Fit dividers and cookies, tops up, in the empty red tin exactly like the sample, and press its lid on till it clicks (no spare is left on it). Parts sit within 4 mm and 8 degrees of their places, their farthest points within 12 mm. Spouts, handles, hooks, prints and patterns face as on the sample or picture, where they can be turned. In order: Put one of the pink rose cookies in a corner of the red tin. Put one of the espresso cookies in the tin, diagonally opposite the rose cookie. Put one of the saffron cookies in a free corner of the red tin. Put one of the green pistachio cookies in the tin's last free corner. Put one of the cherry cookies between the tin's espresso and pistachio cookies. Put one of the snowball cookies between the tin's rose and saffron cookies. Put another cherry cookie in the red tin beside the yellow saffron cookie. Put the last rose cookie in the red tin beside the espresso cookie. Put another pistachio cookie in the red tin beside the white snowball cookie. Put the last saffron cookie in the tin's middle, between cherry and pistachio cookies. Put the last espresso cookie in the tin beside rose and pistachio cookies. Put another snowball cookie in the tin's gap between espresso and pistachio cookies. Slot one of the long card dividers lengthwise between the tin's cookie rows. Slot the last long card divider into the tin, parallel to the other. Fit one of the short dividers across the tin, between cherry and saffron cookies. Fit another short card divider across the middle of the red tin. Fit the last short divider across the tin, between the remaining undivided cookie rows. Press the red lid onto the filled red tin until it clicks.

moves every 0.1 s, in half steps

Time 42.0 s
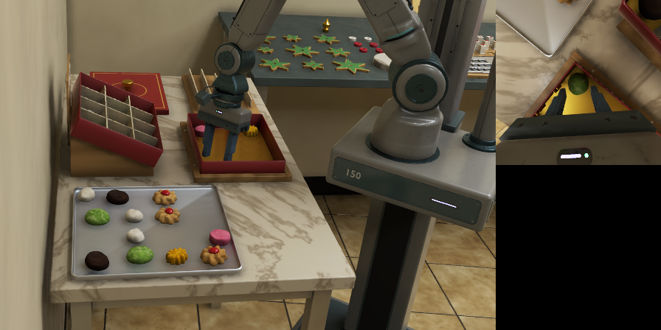C528 R500688601490599486417500555047e548553605

R481440471502498500500
R466458447504496498500e514492440
R454482426508492494500e488512428
R445500412510490494500e473526425
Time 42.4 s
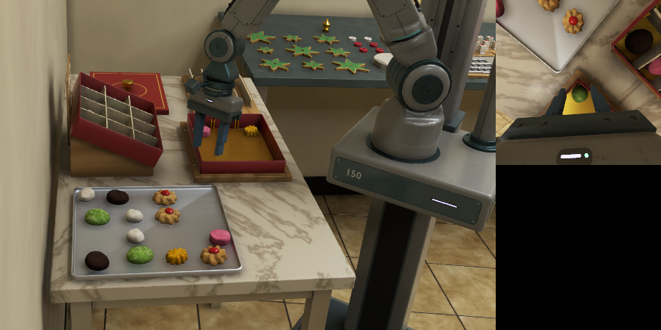C528 R493679590493599489415500553047e551551593

R447506414512490494503
R449506416512488494500
R447506416512488494500
R449506420508492496500
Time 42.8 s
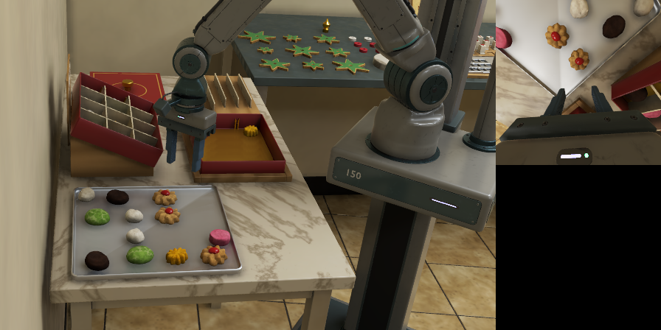C528 R482680572498600497411500545050e545559578

R456506427506496498500
R468504449
R479504469502498500500
R490502486
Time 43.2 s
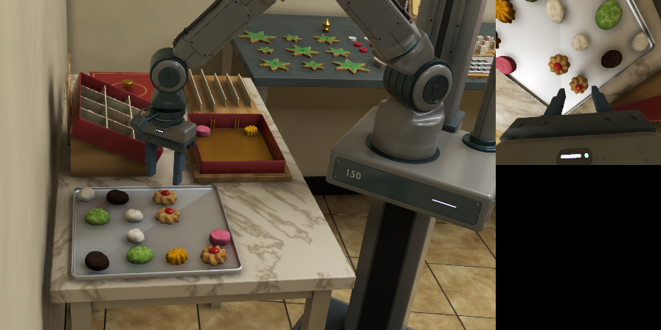C528 R475681560500600500410500543050e541565570

R496500494
hold
hold
hold
R504510508498498500503
